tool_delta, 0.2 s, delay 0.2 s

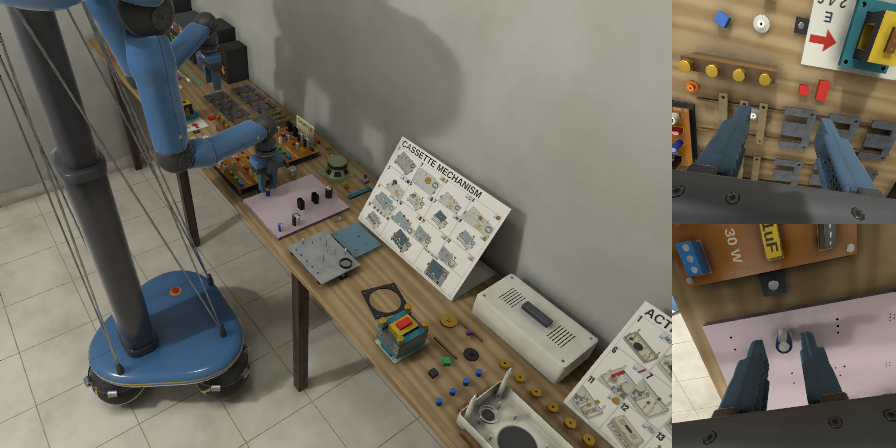R -182 1026 1369, 0 100 0, 81 0 59, 32. L -426 887 1816, 0 100 0, -57 0 82, 60. Base. Camera 1068, 3 65 76, 100 -4 0

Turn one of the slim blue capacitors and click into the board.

R501500522 L500500500 B500500500
